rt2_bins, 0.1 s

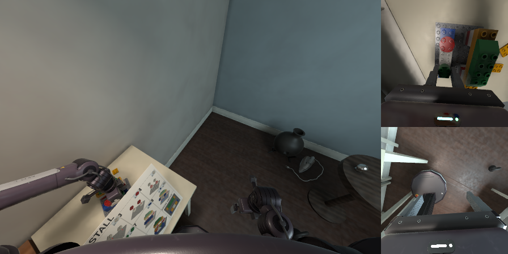R 242 -250 118, 0 0 -100, 0 -100 0, 110. L 334 360 66, 0 0 -100, 80 60 0, 30. Base. Camera 131 0 806, 67 -1 -75, -2 -100 0

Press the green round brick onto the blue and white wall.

0 128 128 128 128 128 128 0 128 128 126 128 128 128 209 128 128 128
